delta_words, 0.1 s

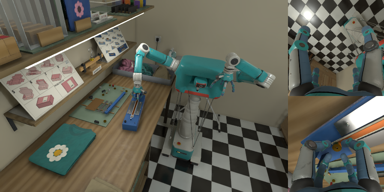R -21 855 1172, 2 99 12, -100 3 -5, 33, tips 0 -23 123, 24 0 123, 0 24 123, -23 0 123. L 558 609 966, 0 100 -1, -95 0 31, 126, tips 0 73 123, 73 0 123, 0 -73 123, -73 0 123. Base. Camera 1773, 2 58 81, 100 -4 0

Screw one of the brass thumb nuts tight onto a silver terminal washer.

R down 6 ccw 24 tipright 3 close 1t500501500i499500500m500500500r500500499 L right 0
